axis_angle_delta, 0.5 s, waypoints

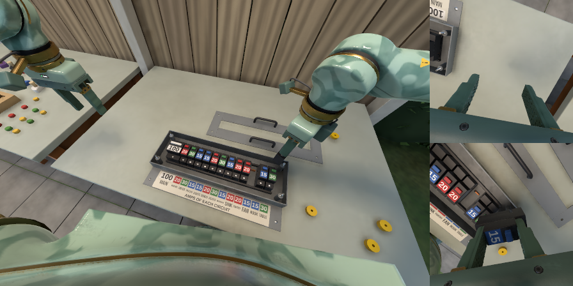R 379 -159 161, 0 -1 -100, 80 -61 0, 43. L 388 407 211, -1 0 -100, 7 100 0, 66. Base. Head 9 56. Camera 140 11 490, 55 9 -83, 15 -99 0

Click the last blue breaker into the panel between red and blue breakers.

right position: -3.7 6.9 -2.2; rotation: 0.01 0.01 1.00 28.0; gripper: 3.1
left position: 0.0 0.0 0.0; rotation: -0.81 -0.57 -0.08 0.1
base: 0.0 0.0 0.0
head: -0.2 0.0
